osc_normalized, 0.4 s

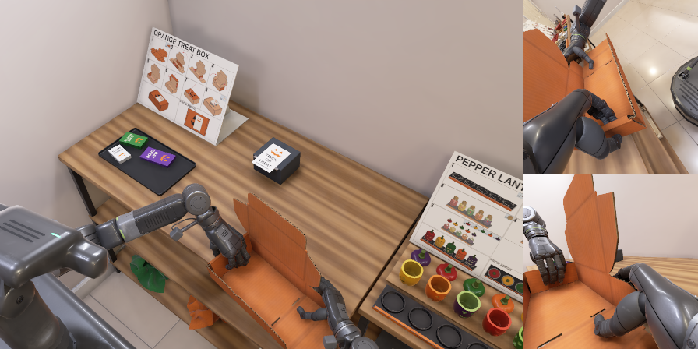R 510 -111 825, -5 84 -54, 82 34 46, 54, tips 21 13 121, 21 83 126, 4 82 125, -13 83 121, -27 84 109. L 460 123 834, 1 5 -100, -3 100 5, 19, tips 15 -27 123, 21 -58 124, 4 -62 124, -12 -86 121, -28 -61 110. Base. Camera -27 -389 1958, 53 42 -74, 61 -79 -1

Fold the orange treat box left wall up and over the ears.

[-0.002, 0.002, 0.002, 0.000, 0.000, 0.000, -0.31, 0.000, 0.000, 0.000, 0.000, 0.000, 0.000, 0.000, 0.000, 0.000, 0.000, 0.000, 0.000, 0.000, 0.000, 0.000, -0.001, 0.021, -0.042, 0.013, 0.003, 0.000, 1.00, 0.002, -0.048, -0.021, 0.002, 0.028, -0.006, 0.000, 0.037, -0.007, 0.000, 0.016, 0.000, 0.006, 0.020, -0.006, 0.000, 0.000, 0.000]
